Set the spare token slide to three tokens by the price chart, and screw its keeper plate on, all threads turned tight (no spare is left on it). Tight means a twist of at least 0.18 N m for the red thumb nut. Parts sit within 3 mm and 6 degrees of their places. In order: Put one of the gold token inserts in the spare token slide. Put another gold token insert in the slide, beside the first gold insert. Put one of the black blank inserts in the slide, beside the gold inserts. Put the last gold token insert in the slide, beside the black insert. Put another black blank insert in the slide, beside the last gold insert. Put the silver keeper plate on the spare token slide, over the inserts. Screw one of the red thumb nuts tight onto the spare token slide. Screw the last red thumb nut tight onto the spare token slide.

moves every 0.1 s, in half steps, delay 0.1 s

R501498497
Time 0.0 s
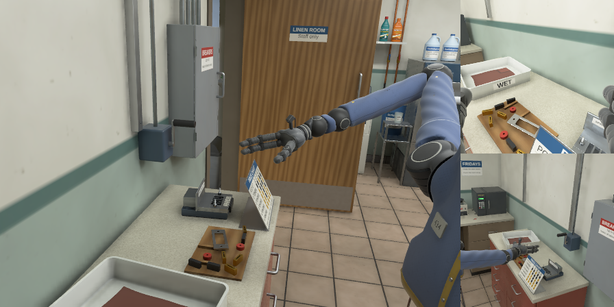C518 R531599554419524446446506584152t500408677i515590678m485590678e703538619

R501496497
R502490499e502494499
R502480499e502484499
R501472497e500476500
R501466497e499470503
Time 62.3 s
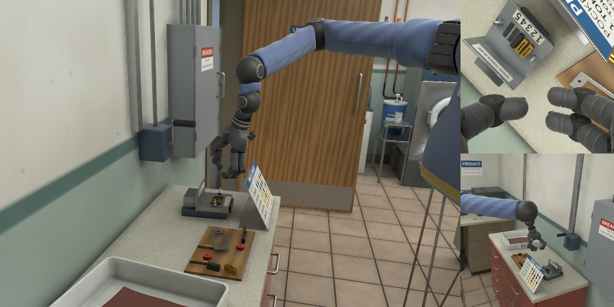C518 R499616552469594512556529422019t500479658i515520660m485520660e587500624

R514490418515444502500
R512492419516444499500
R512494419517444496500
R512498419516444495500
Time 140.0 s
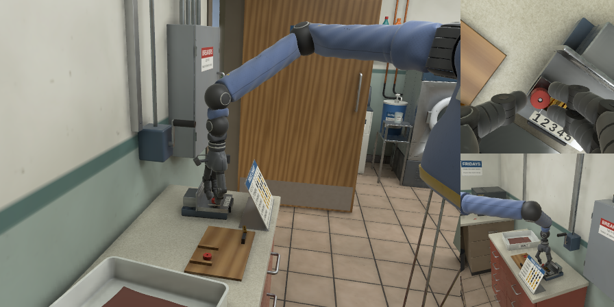C518 R494644565500600500460500592024t500476677i515523678m485523678e574504616

hold
R503498498t500501500i500499500m500499500
R503502498t500505500i500495500m500495500
R502508499500502500500
R501506497500512500500t500505500i500495500m500495500
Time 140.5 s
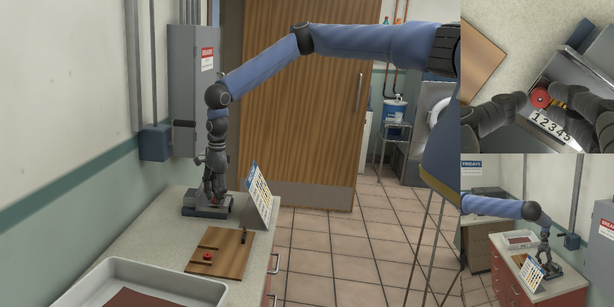C518 R494645565500600500459500591021t500478677i515521678m485522678e573504616

R501500497500528500500t500502500i500501500m500499500
R501498497500558500500t500504498i500497499m500497499
R501498497498584501500t500509496i500494497m500493497
R499496498498598501500t500512495i500491497m500491497
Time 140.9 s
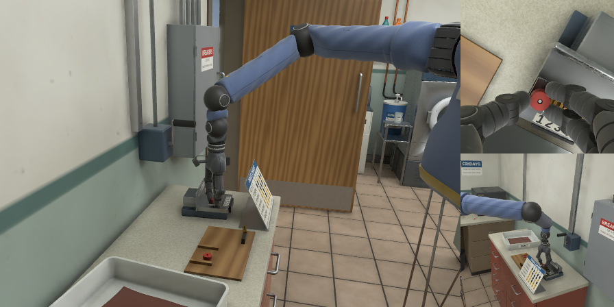C518 R494646565501600500480500598016t500481677i515519678m485519678e573506616

R502496499500600500500m500491497e501512502
R502496499500600500500i500493498m500491497
R501496497500600500500
R502496499500602500500
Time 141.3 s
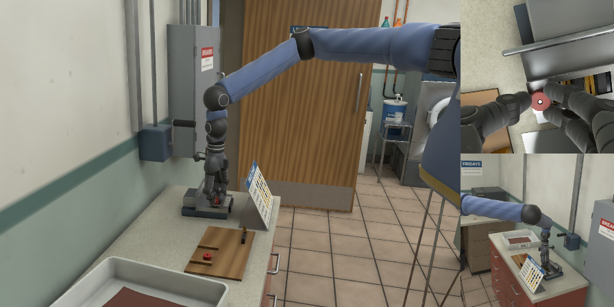C518 R493646565500600500549500587013t500482676i515517677m485518678e575509617

R502496499500602500500e500514500
R502496499500602500500
R502496499500600500500
R504496500500600500500
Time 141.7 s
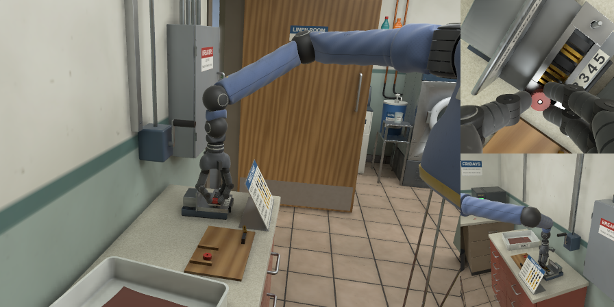C518 R493646566500600500595500531013t500482676i515517677m485518678e576512618

R504496500498602501500e504514502
R504496500498602501500
R503496498500600500500
R503496498499600498500
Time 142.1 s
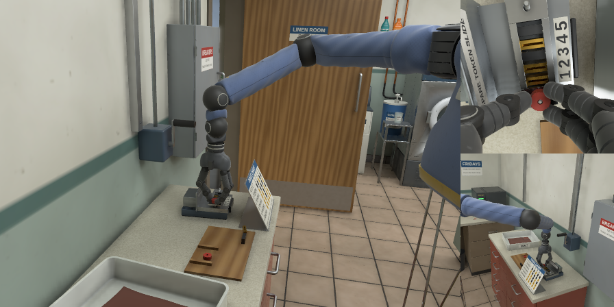C518 R493646566500600500594500467013t500482676i515517677m485518678e577515619

R503496498499600498500e503512501
R503496498498602501500
R505496497500602500500
R505496497500602500500e503512501
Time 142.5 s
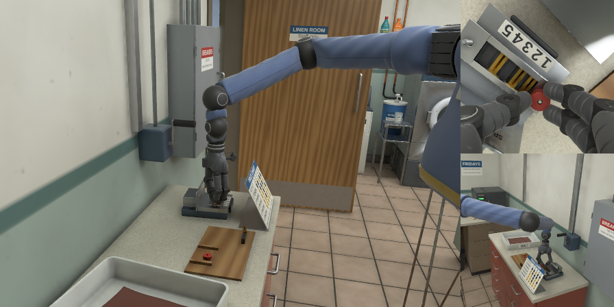C518 R494646567500600500540500408013t500482676i515517677m485518678e578518619

R502496496500600500500
R502494496500600500500
R504496495498600501500e503512501
R502496496498598501500
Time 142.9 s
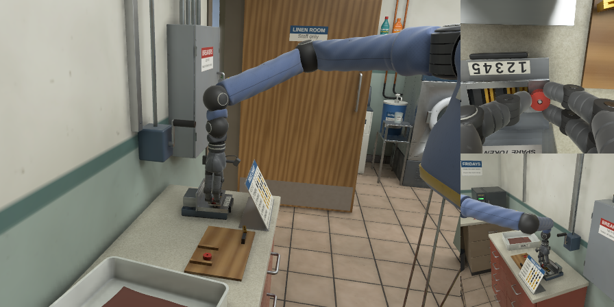C518 R494646567500600500468501405013t500482676i515516677m485518678e579520619

R502496496500596500500
R502496496500596500500
R502496496498598501500e503510501
R502496496498598501500
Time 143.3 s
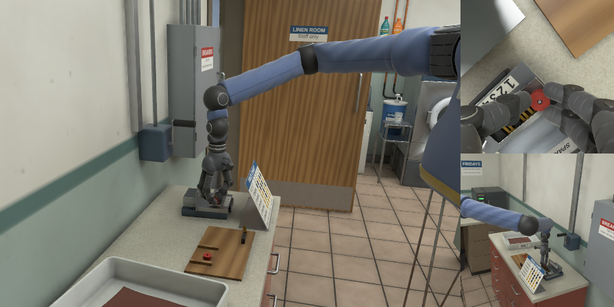C518 R495646566500600501414501449013t500482676i515516677m485518678e580523620

R502496496500598500500
R501496494500596500500
R500496496498596501500e503510501
R501496497498586501500
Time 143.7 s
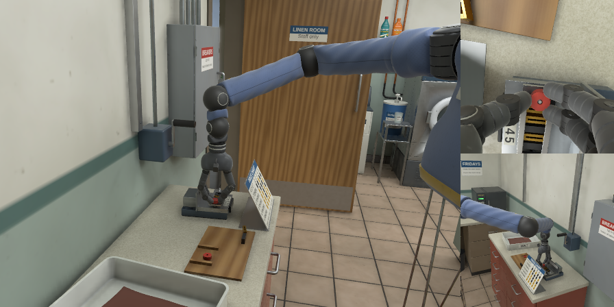C518 R495646566500600500401500517013t500482676i515516677m485518678e581525620

R501496497500570500500
R501496497500544500500
hold
Rt500508497i500496499m500493498
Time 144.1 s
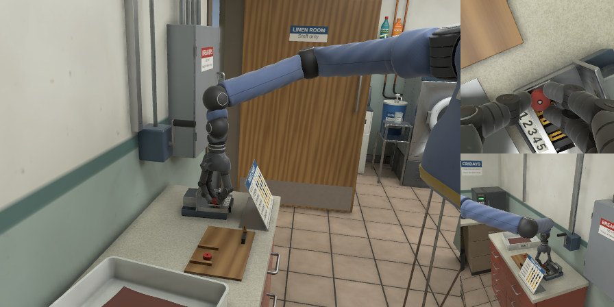C518 R494646565500600500422500563013t500482676i515516677m485518678e581526620

Rt500507498i500497499m500494498
Rm500495498
R502496499500506500500t500503499i500498499m500497499
R502494499500514500500t500500499i500500499m500501500
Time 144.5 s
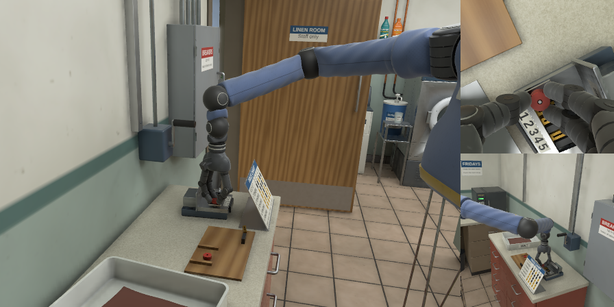C518 R494646565500600500423500564013t500481677i515517678m485518678e581526620

R502492499500506500500t500499500i500502500m500502500
R503490498501486502500t500498500i500503500m500503500
R503486498501454502500t500497500i500503500m500503500e498486501
R504484500500424500500
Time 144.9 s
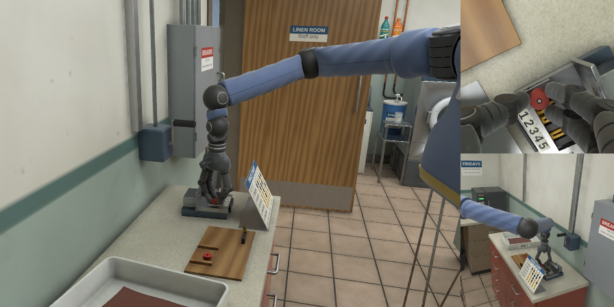C518 R494645565500600500421500561018t500479677i515519678m485521678e581526620

R503484501502408499500i500502500
R503488501502402499500t500499500i500502501
R502488499500402500500t500499500
R503490501500402500500e501488502
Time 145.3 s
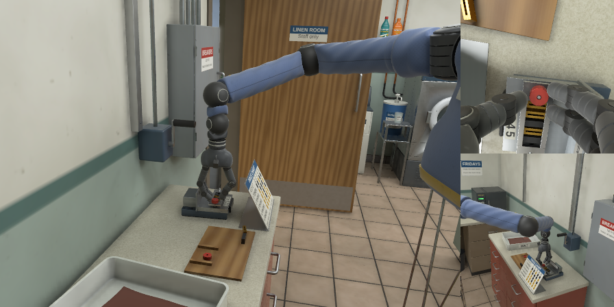C518 R494643566500600500400500508022t500477677i515521678m485522678e581523620

R503494501501402502500i500501500e497488499
R502496499501402502500
R502498499503402501500
R500496500502402499500e493490497
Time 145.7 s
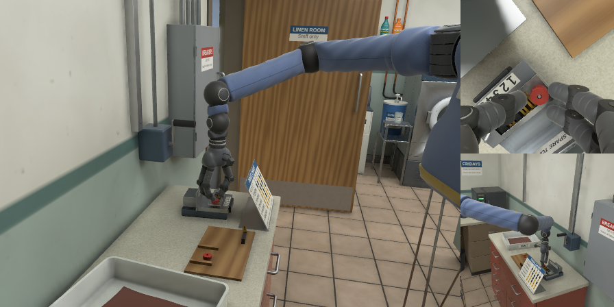C518 R494642566500600500425500434024t500476677i515523678m485522678e581521620

R499496498500402500500
R499496498500402500500
R502498499503402501500e493492497
R501496497501402502500
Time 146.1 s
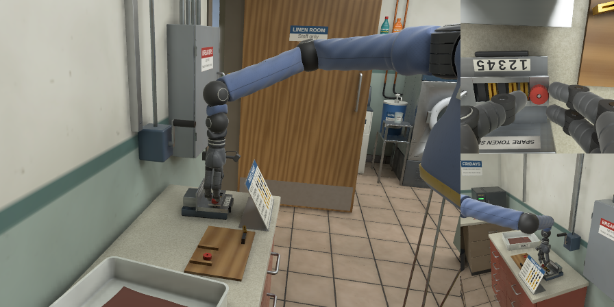C518 R494642567500600500487500401024t500476677i515523678m485522678e580519620

R498494497500402500500
R501496497500402500500e490490495
R500498496501402502500
R500496496501402502500
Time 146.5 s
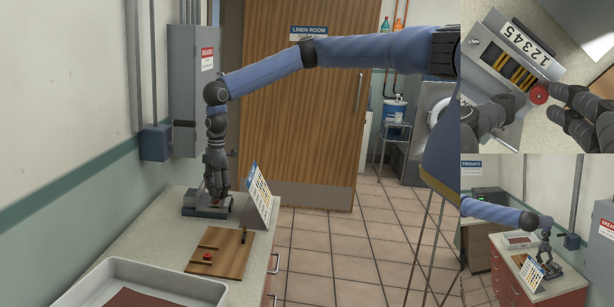C518 R493642567500600500556500417024t500476677i515523678m485522678e579517620

R502496496503402501500
R502496496503404501500e490488495
R501496494500402500500
R500496496500402500500
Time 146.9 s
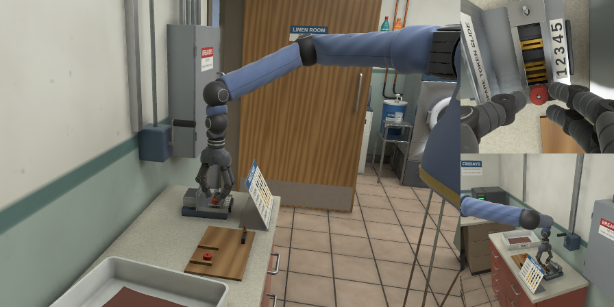C518 R493642566500600500596500474024t500476677i515523678m485522678e578514619

R502496496500402500500
R504498495501402502500e491488496
R504496495501402502500
R502496496501404502500
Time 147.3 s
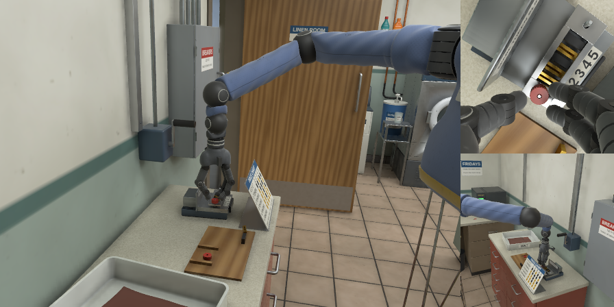C518 R493642566500600500590500544024t500476677i515523678m485522678e577512618

R505498497502402499500
R505496497502402499500e490488495
R502496496500402500500
R503498498501402502500
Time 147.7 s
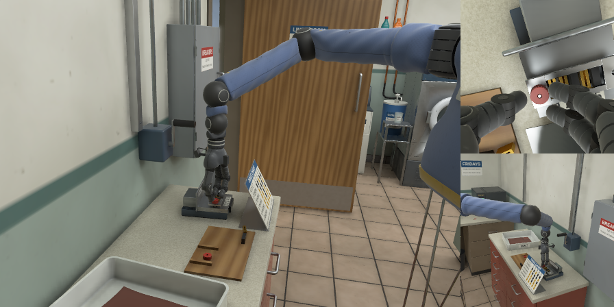C518 R493642565500600500547500588024t500476677i515523678m485522678e576509618

R505504497501402502500e494494494
R506504498500410500500
R503504498500428500500
R503504498500452500500
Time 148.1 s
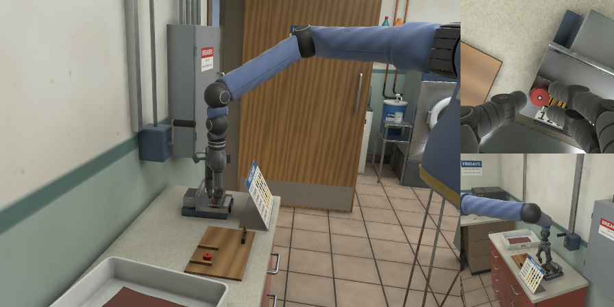C518 R494643565500600500473500596024t500476677i515523678m485522678e575507617

R503500498500478500500
R503498498500494500500
hold
hold
R501502497t500505500i500495500m500495500
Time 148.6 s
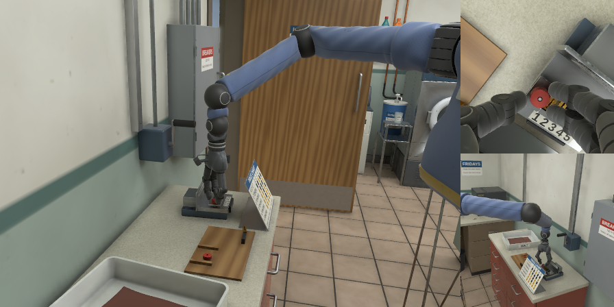C518 R494644565500600500459500591024t500476677i515523678m485522678e575506617

R501508497500502500500
R502506499500512500500t500505500i500495500m500495500
R503500498500528500500t500505500i500494500m500500499
R501498497500558500500t500502499i500498499m500498499e498508501
